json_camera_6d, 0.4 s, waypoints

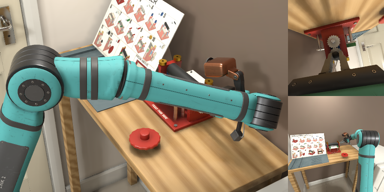R 191 5 1272, -46 -15 87, -87 29 -41, 20. Base. Camera 837, 0 -82 -57
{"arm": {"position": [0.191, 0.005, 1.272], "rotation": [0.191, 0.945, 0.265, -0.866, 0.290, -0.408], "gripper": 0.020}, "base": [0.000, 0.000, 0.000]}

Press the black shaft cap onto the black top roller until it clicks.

{"arm": {"position": [0.191, 0.005, 1.273], "rotation": [0.191, 0.946, 0.262, -0.866, 0.288, -0.409], "gripper": 0.009}, "base": [0.000, 0.000, -0.001]}
